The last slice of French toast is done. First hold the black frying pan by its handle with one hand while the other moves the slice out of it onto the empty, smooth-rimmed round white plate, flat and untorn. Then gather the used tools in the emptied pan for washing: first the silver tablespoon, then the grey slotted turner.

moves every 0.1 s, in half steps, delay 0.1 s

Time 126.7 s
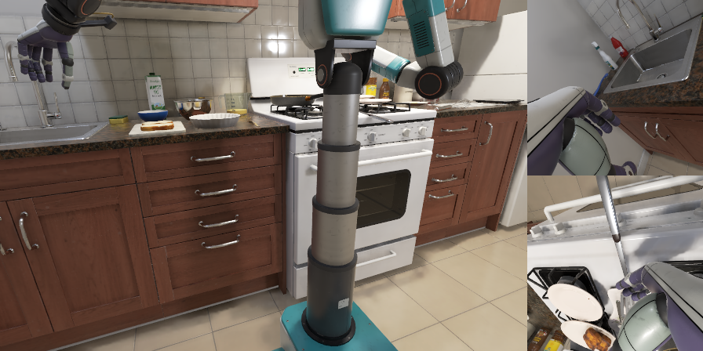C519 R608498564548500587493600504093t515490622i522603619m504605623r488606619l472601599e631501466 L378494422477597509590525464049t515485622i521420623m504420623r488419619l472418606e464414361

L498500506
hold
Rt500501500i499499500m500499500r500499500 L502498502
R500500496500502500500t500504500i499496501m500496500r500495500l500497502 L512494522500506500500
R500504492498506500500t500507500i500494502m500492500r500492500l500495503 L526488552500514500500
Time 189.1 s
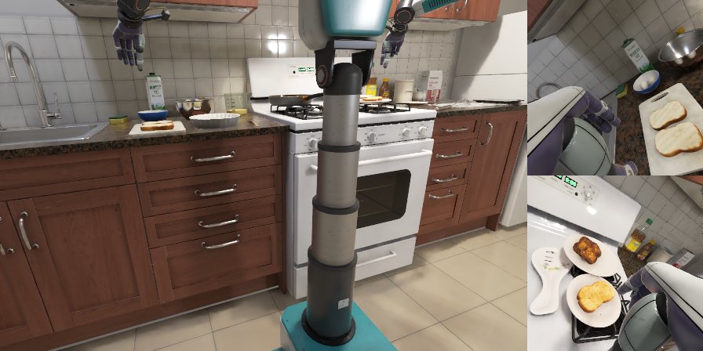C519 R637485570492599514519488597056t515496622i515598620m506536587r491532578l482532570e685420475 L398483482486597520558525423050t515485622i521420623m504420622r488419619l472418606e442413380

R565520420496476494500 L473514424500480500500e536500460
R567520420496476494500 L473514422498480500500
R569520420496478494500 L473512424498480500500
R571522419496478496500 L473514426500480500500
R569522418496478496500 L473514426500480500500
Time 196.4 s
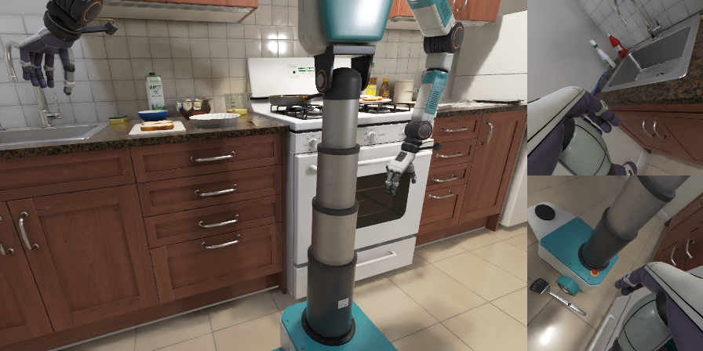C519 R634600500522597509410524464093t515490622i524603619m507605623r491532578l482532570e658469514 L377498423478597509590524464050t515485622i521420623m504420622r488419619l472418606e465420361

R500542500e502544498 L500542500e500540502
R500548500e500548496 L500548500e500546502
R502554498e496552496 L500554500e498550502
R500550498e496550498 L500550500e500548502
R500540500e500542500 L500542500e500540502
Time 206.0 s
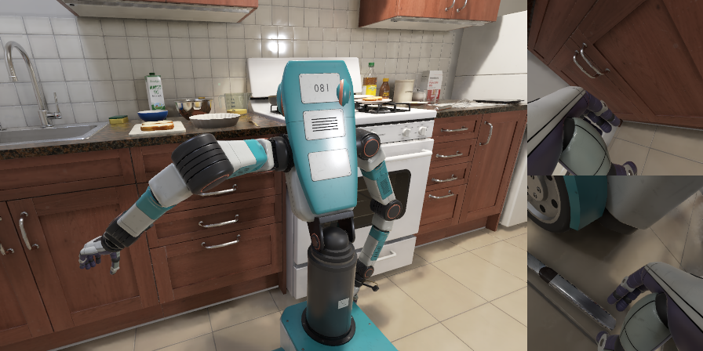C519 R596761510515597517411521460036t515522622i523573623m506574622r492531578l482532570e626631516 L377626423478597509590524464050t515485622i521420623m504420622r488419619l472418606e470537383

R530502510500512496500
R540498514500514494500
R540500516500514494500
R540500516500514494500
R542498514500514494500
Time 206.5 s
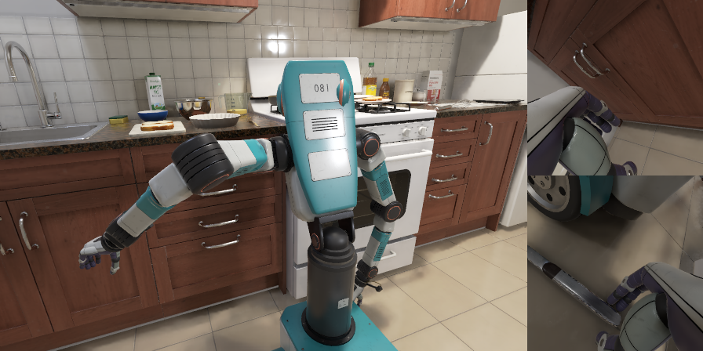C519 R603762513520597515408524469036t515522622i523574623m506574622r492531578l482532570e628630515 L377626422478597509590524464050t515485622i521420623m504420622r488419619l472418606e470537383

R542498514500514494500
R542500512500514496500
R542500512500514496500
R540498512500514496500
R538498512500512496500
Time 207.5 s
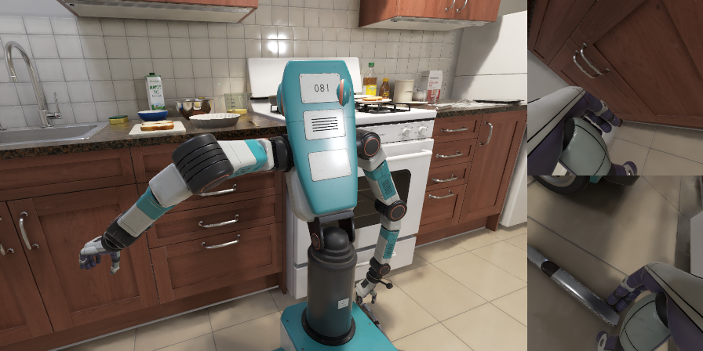C519 R621761519530595509406531489036t515522622i523574623m506574622r492531578l482532570e631628514 L377626423478597509590524464050t515485622i521420623m504420622r488419619l472418606e470538383

hold
hold
R500500486498500504500t500503499i500499500m500499500
R500500474498500508500t500501499
R502500470496502508500t500506499r500500499l501500499
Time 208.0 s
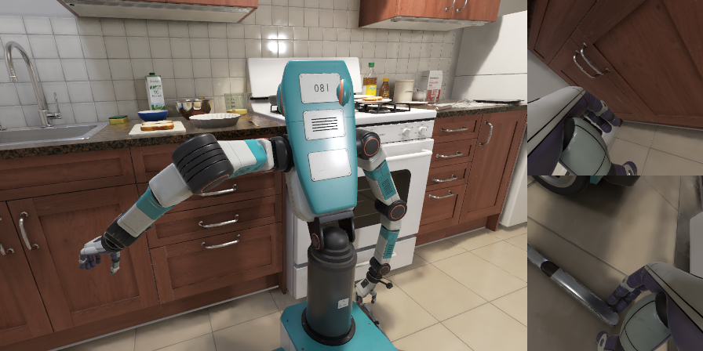C519 R621761518529595509405530488036t515523622i523573623m506573622r492531578l482532570e632628514 L377626423478597509590524464050t515485622i521420623m504420622r488419619l472418606e470538383

R500500472496502510500t500500501i500501500l500501500
R500502470498500510500t500501500i500497500m500497500
R502502470498500510500t500502500i500499500m500498500
R504502472496500510500t500499500i500501500m500500501
R504504472496500510500t500499500i500499500m500499500
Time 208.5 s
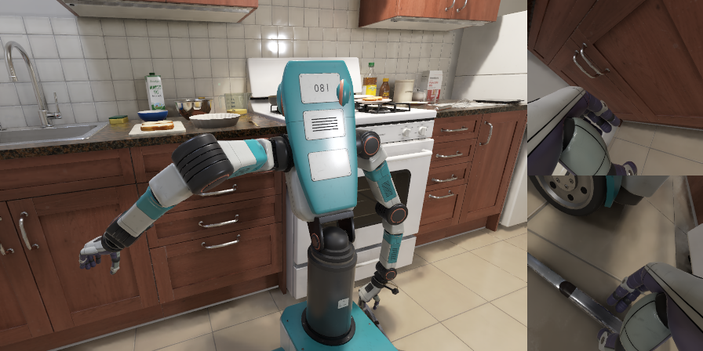C519 R621762510520598506403521488030t515526622i523571623m506571622r492531578l482533570e630630508 L377626423478597509590524464050t515485622i521420623m504420622r488419619l472418606e470538383

R502508476498500508500t500502500i500499500l501500500
R502508484498500506500t500499500i500501500m500499500l501500501e450526484
Ri500501500e466516492
Rt500499500i500499500 L500498498
hold
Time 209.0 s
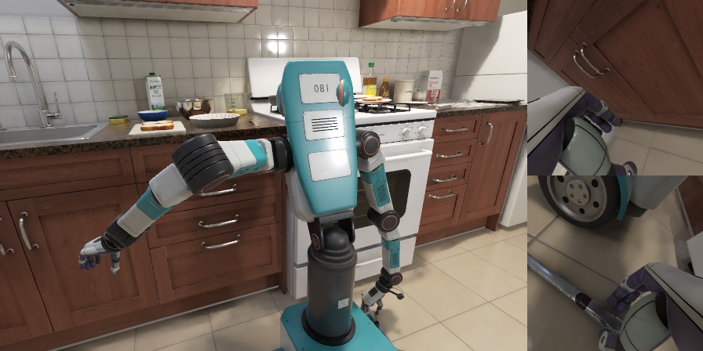C519 R622763504514599503402514488032t515525622i523572623m506570623r492531578l482532570e620635504 L378626422478597509590524464050t515485622i521420623m504420622r488419619l472418606e470537383

Ri500498500
R500500500
hold
Rt500503500i500499500m500496500
Rt500504500i500497500m500495500
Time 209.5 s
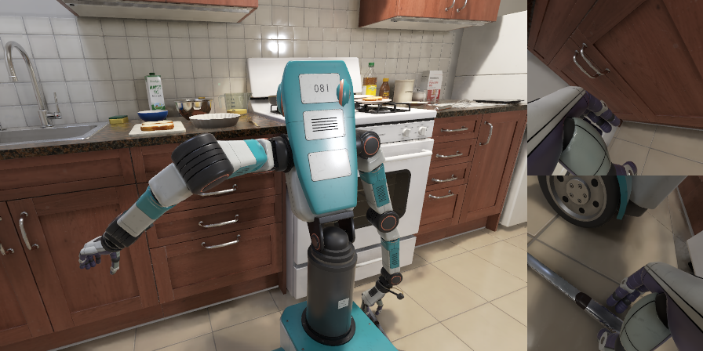C519 R622763504514599503402514488030t515525622i523570623m506570623r492531578l482532570e620635504 L377626423478597509590524464050t515485622i521420623m504420622r488419619l472418606e470537383

Rt500504500m500495500
Rt500504500i500497500m500495500
Rt500504500i500497500m500495500
Ri500497500m500495500
Rt500499500i500497500m500500499
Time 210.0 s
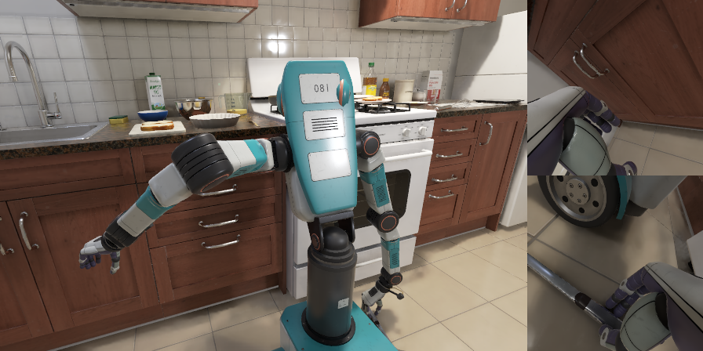C519 R622763504514599503402514488019t515530622i523566623m506563623r492531578l482532570e620635504 L377626423478597509590524464050t515485622i521420623m504420622r488419619l472418606e469537383

Ri500496500m500500499
hold
Ri500496499
Ri500496499
Rt501517494i499493498m500493497r500499498l501500499
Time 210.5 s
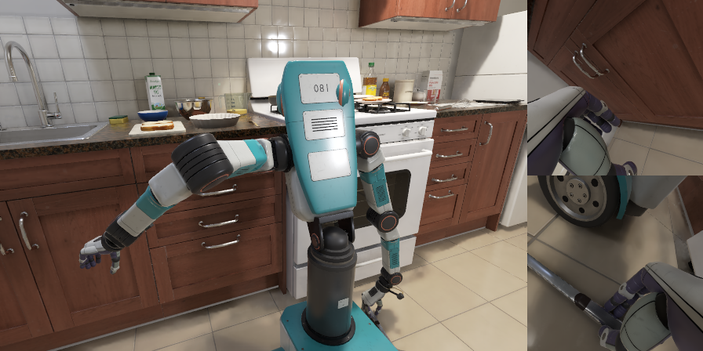C519 R622763504514599503402514488019t515529622i524561623m506563623r492531578l482532570e620635504 L377626423478597509590524464050t515485622i521420623m504420622r488419619l472418606e469537383

Rt504533485i498486496m499485493r500499496l501499496 L500500498
Rt506542475i496479492m499479489 L502500496
Rt506536480i497480493m499482491r500499496l502499496
Rt507535479i498479492m500481490r500499496l502500496
Rt507536478i499479492r500499496l502500496 L500498500
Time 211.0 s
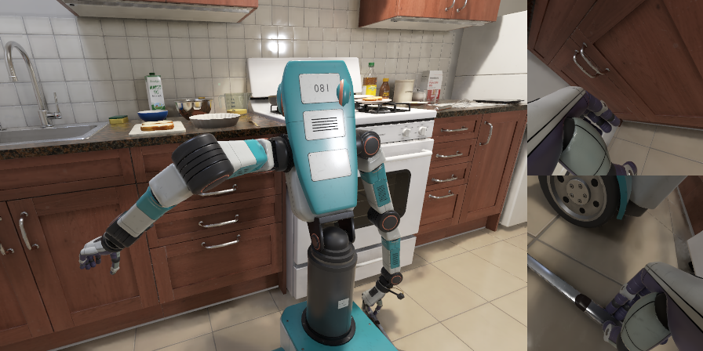C519 R622763504514599503402514488009t514536620i521559622m505560621r492530574l483531566e621635504 L378626423478597509590524464050t515485622i521420623m504420622r488419619l472418606e470538383

Ri494481493r500499496l501499496
R500502496t505537477r500499496l500499496
L500498502
Ri500479492r500499496l500500497
Rr500499496
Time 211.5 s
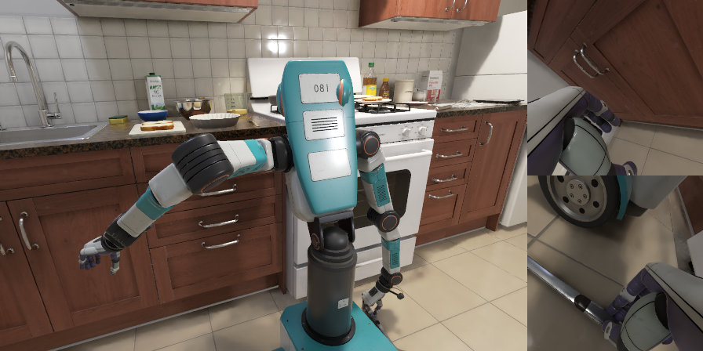C519 R622763504514599503402514488008t514536620i518558622m504559621r492529569l483530560e620635504 L377626423478597509590524464050t515485622i521420623m504420622r488419619l472418606e470538383

Rt503520491i502488496m501491496r500500499l500500499
Rt501500500i501500500m501500500r500501502l500500502
Rt500499500i501501500m500501500l500500502
hold
Rt500498501i499500500m499500500
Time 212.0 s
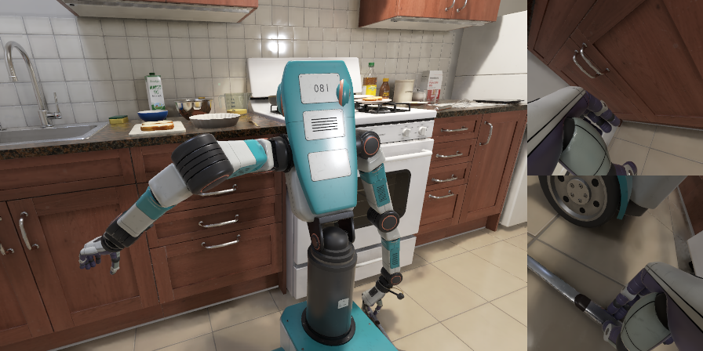C519 R622763504514599503402515488011t514535619i518561622m504561622r492529569l483530559e620635504 L377626423478597509590524464050t515485622i521420623m504420622r488419619l472418606e470538383

Rt500498501m500500499
Rt500493501i499504500m499504499l500500501
Rt500489502i502508500m501508500r500501503l500500502
Rt501487503i504508500r499502505l499501508 L500498502
Rt501488504i505504501m502504502r499502505
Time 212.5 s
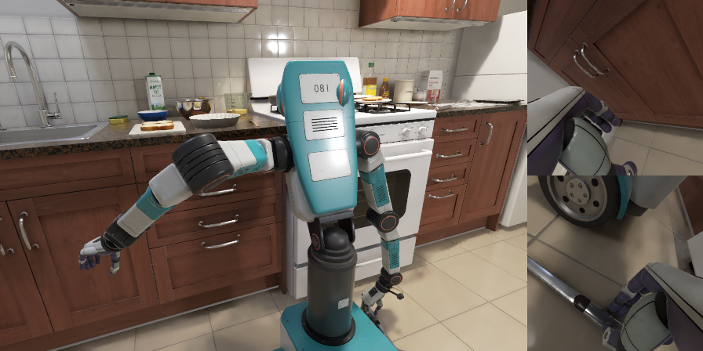C519 R622763504514599503402514488021t514531619i518567622m504567621r492529571l483530561e620635504 L378626422478597509590524464050t515485622i521420623m504420622r488419619l472418606e470537383

Rt501493503i504500501m501500501r499500504l500501506 L500500502
Rt500501501m501499501r500501503l500502505
Rt500505499l500501502
Ri501500500r500500501l500501502
Rl500501502
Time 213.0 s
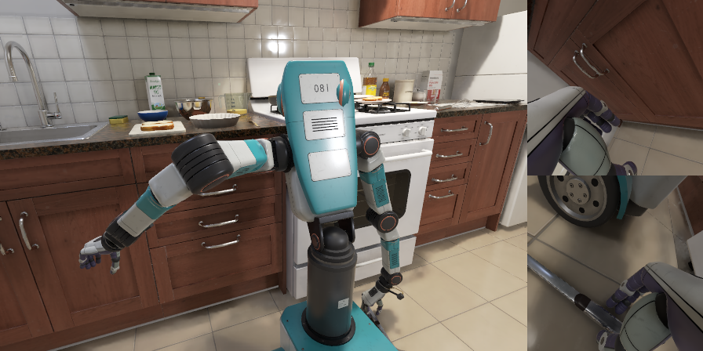C519 R622763504514599503402514488029t515525622i523568623m506569623r491532577l482532569e619636504 L377626423478597509590524464050t515485622i521420623m504420622r488419619l472418606e470538383

Rt500501500e516494504
Re536490508 L500504496
Re548488510 L500508498
Re548490510 L500514500e498508506
Re542492510 L502514500e496506508
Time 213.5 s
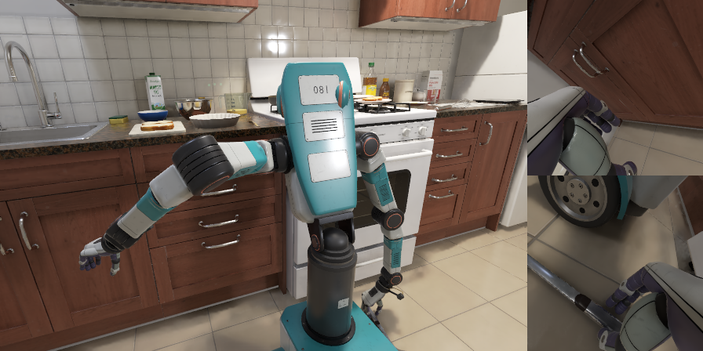C519 R622763504514599503402514488027t515526622i524569623m506569623r491531578l482533570e628634506 L377628423478597509590524464050t515485622i521420623m504420622r488419619l472418606e469539384

Re536494508 L500514500e496506508
Re528496506 L500512500e498508508
L500510500e498506506
R500500500
hold
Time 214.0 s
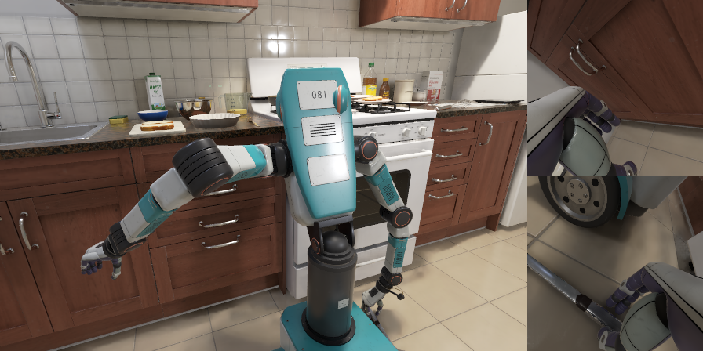C519 R622763504514599503402514488027t515526622i524569623m506568623r491531578l482533570e634633507 L377631423478597509590524464050t515485622i521420623m504420622r488419619l472418606e469540386

R498500502
hold
hold
R502500492500500502500i500499500
R504498486500500504500
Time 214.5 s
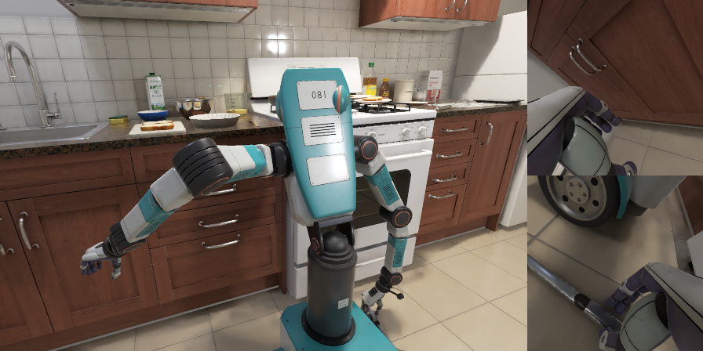C519 R622764504513599503402514488027t515526622i524568623m506568623r491531578l482533570e634633507 L377631422478597509590524464050t515485622i521420623m504420622r488419619l472418606e469540386

R504498482500500504500
R504500486500500504500
R502504488
R502506492500500502500
R500504496
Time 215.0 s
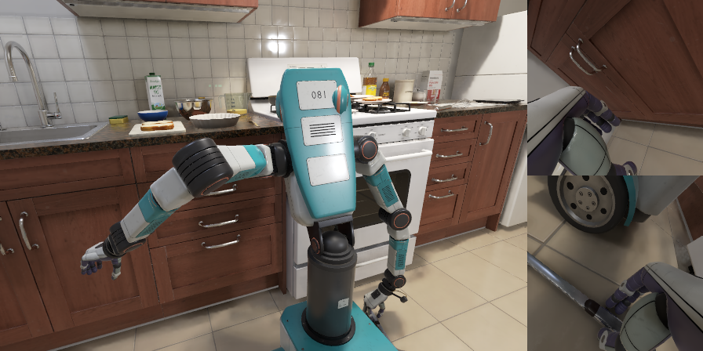C519 R623764500510599503401511488027t515526622i524568623m506568623r491531578l482533570e633634505 L377631423478597509590524464050t515485622i521420623m504420622r488419619l472418606e469540386

hold
hold
Rt500504500i500494499m500496500
Rt500505500i500493499m500495500
Rt500505500m500495500
Rt500505500i500497500m500495500
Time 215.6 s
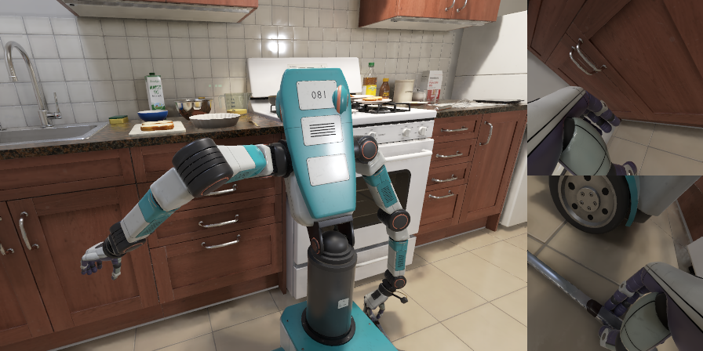C519 R623764500510599503401510488019t515530622i524563623m506565623r491531578l482533570e631635504 L377631423478597509590524464050t515485622i521420623m504420622r488419619l472418606e469540386

Rt500499500i500502500m500495500
Rt500499500m500497500
Rt501507498i499499500m500498499l501500500
Rt501514496i499495499m500496498r500499496l501499497 L500500500
Rt502517494i499493498m500494497l502499496
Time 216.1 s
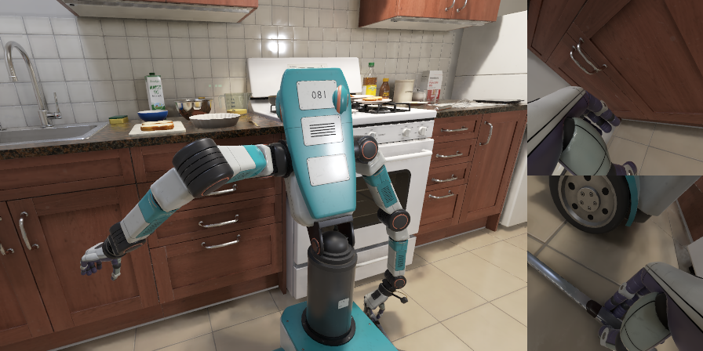C519 R623764500510599503401510487017t515530622i523563623m506562623r491531578l482532570e631635505 L378631422478597509590524464050t515485622i521420623m504420622r488419619l472418606e469540385

Rt501514495m500493497r500499496
Rt501514495i499493498m499492496r500499496l502500496
Rr500499496l501499496
R500498500i499493499m499492497r500499496l501499496 L500498502
R500492500r500499496l501499496
